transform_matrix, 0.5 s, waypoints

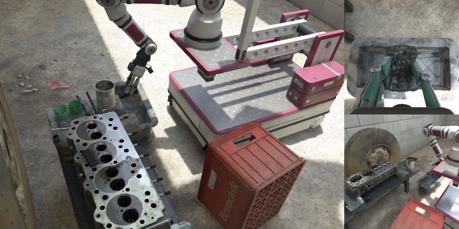R 648 -196 247, 42 -2 -91, -10 -99 -3, 45. Camera 1094 1075 1263, -37 -65 -66, -90 44 7
matrix: 0.902 -0.097 0.421 0.648 -0.100 -0.995 -0.016 -0.196 0.420 -0.028 -0.907 0.247; gripper: 0.045

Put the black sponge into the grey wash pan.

matrix: 0.902 -0.099 0.419 0.636 -0.101 -0.995 -0.018 -0.197 0.419 -0.026 -0.908 0.220; gripper: 0.043
